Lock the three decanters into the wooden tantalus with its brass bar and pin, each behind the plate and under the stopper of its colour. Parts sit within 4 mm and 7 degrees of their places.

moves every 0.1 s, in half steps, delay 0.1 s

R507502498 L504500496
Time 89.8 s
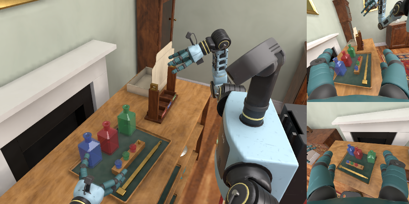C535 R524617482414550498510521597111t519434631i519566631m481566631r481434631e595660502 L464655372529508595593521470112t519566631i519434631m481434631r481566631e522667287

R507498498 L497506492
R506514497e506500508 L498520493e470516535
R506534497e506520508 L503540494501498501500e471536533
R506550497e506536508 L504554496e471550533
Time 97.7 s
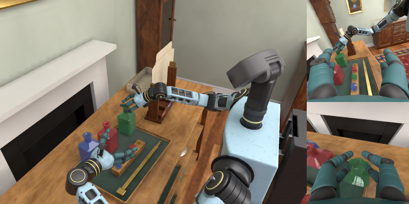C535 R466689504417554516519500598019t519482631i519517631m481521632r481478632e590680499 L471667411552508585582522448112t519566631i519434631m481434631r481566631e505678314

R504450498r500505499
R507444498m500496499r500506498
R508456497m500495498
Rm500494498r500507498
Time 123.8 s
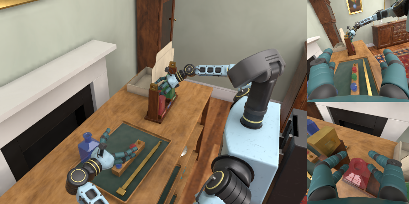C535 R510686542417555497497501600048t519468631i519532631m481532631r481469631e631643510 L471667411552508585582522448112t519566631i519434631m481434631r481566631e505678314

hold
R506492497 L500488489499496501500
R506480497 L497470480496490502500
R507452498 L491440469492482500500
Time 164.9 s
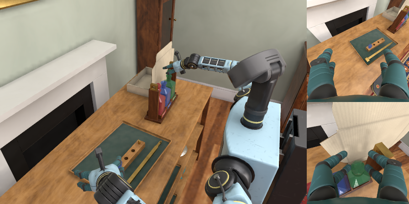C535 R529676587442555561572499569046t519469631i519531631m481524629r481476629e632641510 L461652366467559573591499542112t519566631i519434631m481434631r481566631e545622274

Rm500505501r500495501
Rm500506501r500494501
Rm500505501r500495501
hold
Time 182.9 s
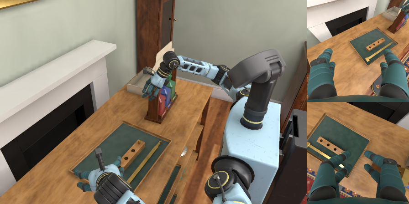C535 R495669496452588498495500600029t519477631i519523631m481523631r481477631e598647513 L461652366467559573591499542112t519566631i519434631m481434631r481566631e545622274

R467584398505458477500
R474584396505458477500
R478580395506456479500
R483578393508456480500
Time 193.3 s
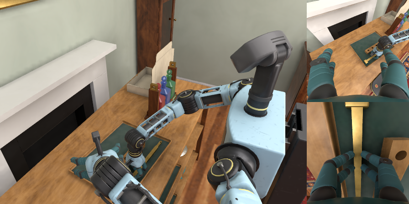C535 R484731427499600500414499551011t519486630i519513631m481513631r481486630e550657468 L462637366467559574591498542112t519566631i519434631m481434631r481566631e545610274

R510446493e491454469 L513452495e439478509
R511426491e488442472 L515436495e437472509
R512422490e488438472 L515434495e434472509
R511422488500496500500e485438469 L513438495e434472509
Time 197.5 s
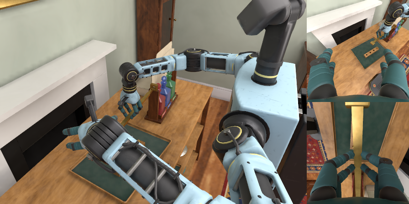C535 R477672465500600503408499540011t519486630i519513631m481513631r481486630e556614488 L461610366467559574591498542112t519566631i519434631m481434631r481566631e547582273

R521490478
R522490480
R521490481
R522490482501488501500
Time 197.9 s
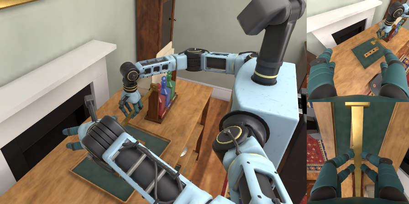C535 R478672467500600503408499540011t519486630i519513631m481513631r481486630e556614489 L461610366467559574591498542112t519566631i519434631m481434631r481566631e547582273

R522490482
R522490482
R521490481
hold
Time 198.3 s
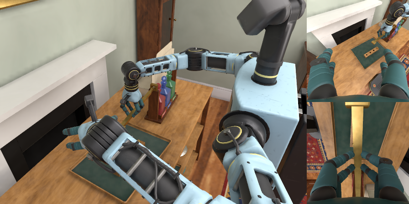C535 R479673469500600504408499540011t519486630i519513631m481513631r481486630e558614490 L461610366467559574591498542112t519566631i519434631m481434631r481566631e547582273

Rt500522489i500465477m500465477
hold
hold
R518490481
R522490494
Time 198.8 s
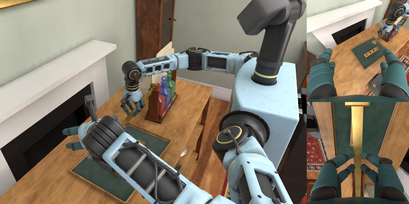C535 R480673470500600504408499539011t519486630i519513631m481513631r481486630e558614491 L461610366467559574591498542112t519566631i519434631m481434631r481566631e547582274

R527490503
R529490508
R530490509
R529490508
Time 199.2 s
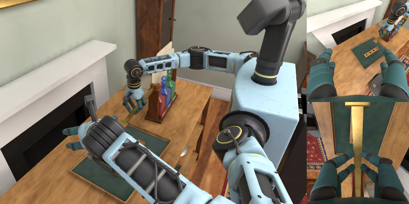C535 R482673475500600504408499539011t519486630i519513631m481513631r481486630e561613493 L461610366467559574591498542112t519566631i519434631m481434631r481566631e547582274

R527490509
R527490509
R527490512
R530492517
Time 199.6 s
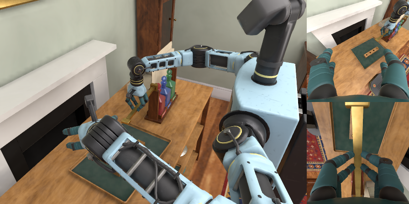C535 R484672481500600504408499539011t519486630i519513631m481513631r481486630e564613497 L461610366467559574591498542112t519566631i519434631m481434631r481566631e547582274

R533492526
R536492534
R537492540
R537492540
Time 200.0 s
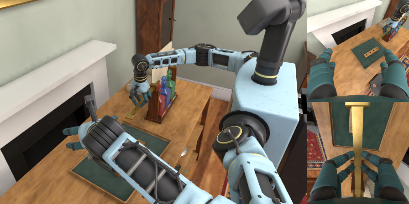C535 R488673490500600504408499539011t519486630i519513631m481513631r481486630e569613501 L461610366467559574591498542112t519566631i519434631m481434631r481566631e547582274

R535492541
R535492541501492501500
R535492544
R535492544
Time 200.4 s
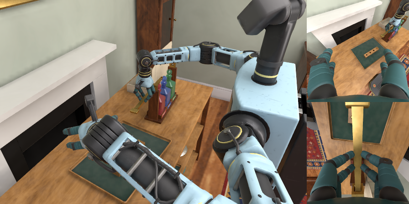C535 R493673501500600503408498539011t519486630i519513631m481513631r481486630e575612505 L461610366467559574591498542112t519566631i519434631m481434631r481566631e547582274

R534494543
R534494540
R531492534
R526496527500490503500t500517493i500472485m500472484r500527485
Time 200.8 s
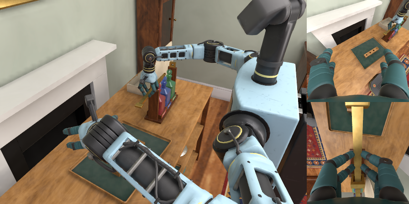C535 R498673513500600504408498539011t519486630i519513631m481513631r481486630e581612507 L461610366467559574591498542112t519566631i519434631m481434631r481566631e547582273

R519496509t500506498i500490496m500490496r500510496
Rt500499500i500501500m500501500r500499500
Rt500497500i500503500m500503500r500497500 L513502493
Rt500495500i500505500m500505500r500495500
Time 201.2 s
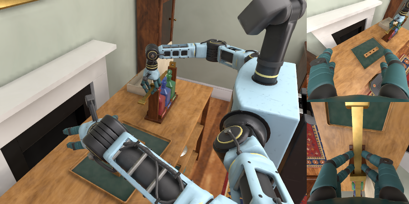C535 R501672518499600503408498539015t519484631i519515631m481515631r481484631e584611509 L461610366467559574591498542112t519566631i519434631m481434631r481566631e546582274

Rt500492500i500508500m500508500r500493500
R502498472499490501500t500494500
Rt500497500i500504500m500504500
hold
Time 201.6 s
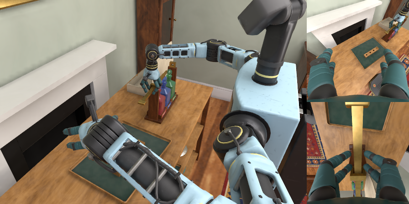C535 R501672519499600504408498539029t519477631i519522631m481523631r481478631e584611509 L461610366467559574591498542112t519566631i519434631m481434631r481566631e546582274

hold
hold
hold
R501498473
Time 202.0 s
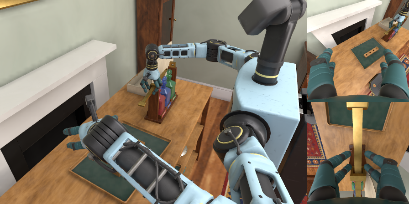C535 R501673518499600503408498539030t519477631i519523631m481523631r481477631e584611509 L461610366467559574591498542112t519566631i519434631m481434631r481566631e546582274

R499498475
hold
hold
R500496470
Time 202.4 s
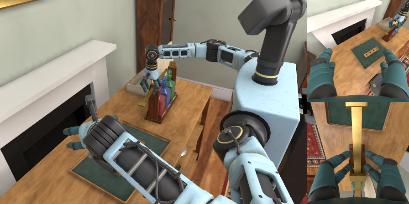C535 R501673519500600503408498539030t519477631i519523631m481523631r481477631e584611509 L461610366467559574591498542112t519566631i519434631m481434631r481566631e546582274

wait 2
R500490470
R502480472
R500458470
R499438466
R490426449501490501500
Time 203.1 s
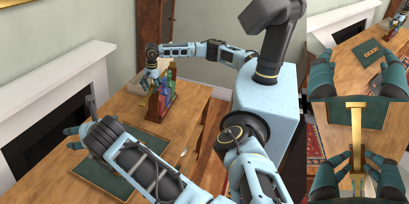C535 R501670519499600503408498539030t519477631i519523631m481523631r481477631e584611509 L461610366467559574591498542112t519566631i519434631m481434631r481566631e546582274

R476426426
R460442397501492499500
R448462374
R442480360501494499500
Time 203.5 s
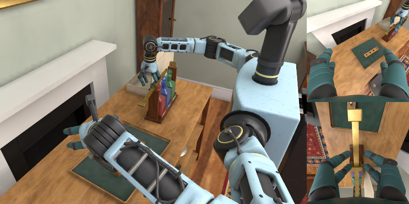C535 R497660514500600504408498540030t519477631i519523631m481523631r481477631e581607508 L462610366467559573591498542112t519566631i519434631m481434631r481566631e546582274

R443490353
R449494350503492500500
R454496347
R461496346501492501500
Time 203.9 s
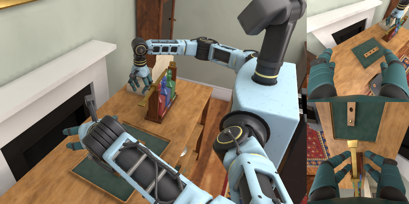C535 R486657496502600505409500542030t519477631i519523631m481523631r481477631e568606501 L461610366467559573591498542112t519566631i519434631m481434631r481566631e546582274

R465498344501492501500
R470496342
R474496341501490501500
R478494342
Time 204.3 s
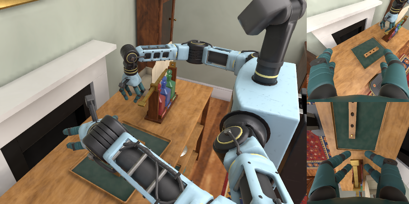C535 R478657476503600506410500544030t519477631i519523631m481523631r481477631e557606490 L461610366467559573591498542112t519566631i519434631m481434631r481566631e547582274

R484494348501488501500
R492494369
R501494394
R510494425
